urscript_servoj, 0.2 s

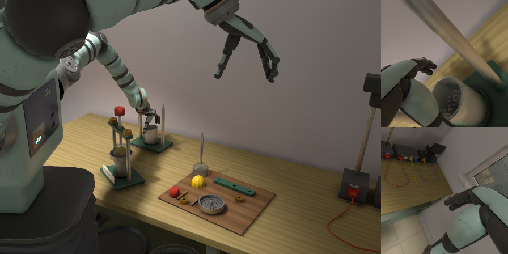R joints 128 56 -92 86 -109 92 -150, 509 -108 558, 0 0 -100, 100 0 0, 81, tips 13 -10 103, 18 89 104, 3 90 105. L joints 41 100 -101 85 46 -28 126, 257 715 82, 0 0 -100, -38 -92 0, 81, tips 13 30 91, 18 -109 91, 4 -108 93. Torso joints 390. Base. Camera 392 -763 723, 3 92 -39, 100 -1 4
servoj([2.2330, 0.9718, -1.6059, 1.5038, -1.9047, 1.6098, -2.6224]) # right
rq_move(0) # right
set_thumb([0.013, -0.010, 0.103]) # right
set_index([0.018, 0.089, 0.104]) # right
set_middle([0.003, 0.090, 0.105]) # right
servoj([0.7198, 1.7527, -1.7702, 1.4861, 0.7960, -0.4832, 2.1905]) # left
rq_move(0) # left
set_thumb([0.013, 0.030, 0.091]) # left
set_index([0.018, -0.109, 0.091]) # left
set_middle([0.004, -0.108, 0.093]) # left
set_torso([0.390])
set_base([0.000, 0.000, 0.0000])

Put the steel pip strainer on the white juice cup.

servoj([2.2332, 0.9737, -1.6058, 1.5060, -1.9047, 1.6098, -2.6219]) # right
servoj([0.7688, 1.8340, -1.7641, 1.5515, 0.8972, -0.5118, 2.0796]) # left
set_thumb([0.013, 0.019, 0.099]) # left
set_index([0.018, -0.096, 0.100]) # left
set_middle([0.004, -0.096, 0.102]) # left
set_base([0.000, 0.000, -0.0003])
